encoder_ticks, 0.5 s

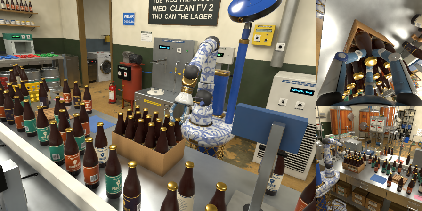R joints -6 -6 1 126 -3 42 8, 435 36 216, 31 0 -95, 95 2 31, 21, tips 0 -17 145, 13 8 145, -20 12 146. Torso joints 585. Base. Camera 1250 480 632, -77 -54 -34, -59 80 5
1979,1977,2058,3481,2011,2529,2135,21,0,-17,145,13,8,145,-20,12,146,585,0,0,2048

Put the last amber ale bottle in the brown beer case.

1979,1977,2057,3483,2011,2528,2135,26,0,-20,144,16,10,145,-21,13,146,585,0,0,2048
